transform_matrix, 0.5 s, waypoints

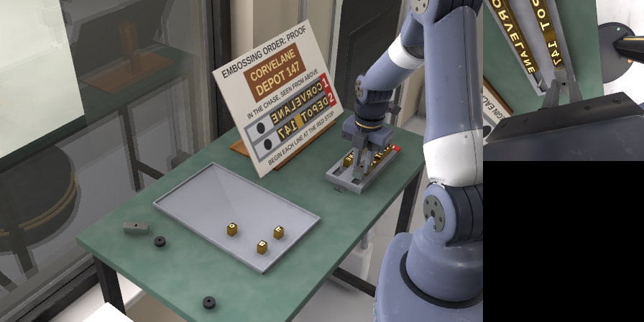R 256 -327 60, 0 -1 -100, -93 36 -1, 19. Base. Camera 212 780 874, 25 -76 -60, -95 -30 -2
matrix: -0.362 -0.932 0.005 0.256 -0.932 0.362 -0.008 -0.327 0.006 -0.007 -1.000 0.060; gripper: 0.019
base: 0.000 0.000 0.000

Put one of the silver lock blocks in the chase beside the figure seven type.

matrix: -0.362 -0.932 0.005 0.256 -0.932 0.362 -0.008 -0.327 0.005 -0.007 -1.000 0.046; gripper: 0.010
